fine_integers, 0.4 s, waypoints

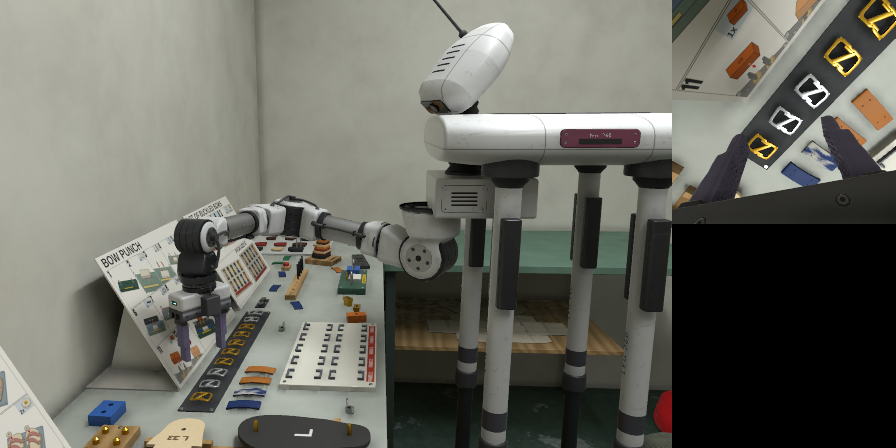R 692 198 83, -2 0 -100, -62 -79 1, 70. Base. Camera 364 1186 516, 7 -98 -18, -100 -7 -1
69218,19764,8261,29641,-10262,-237,7017,0,0,0

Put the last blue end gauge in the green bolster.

74552,30687,8152,31362,-1074,-85,7017,10,-10,0
